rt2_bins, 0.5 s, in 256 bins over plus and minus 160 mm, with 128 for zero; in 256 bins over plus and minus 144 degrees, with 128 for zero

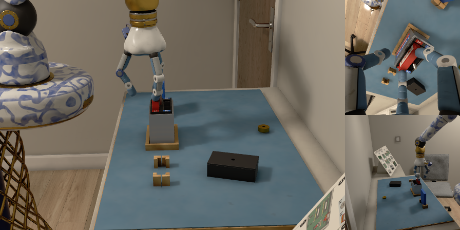R 447 -89 139, 1 1 -100, 96 29 1, 52, tips 0 -34 146, 30 18 148, -29 17 148. Camera 777 -1006 471, -26 89 -38, 96 28 -2

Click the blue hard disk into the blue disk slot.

0 128 128 145 128 128 128 105 128 115 128 139 133 126 120 133 126
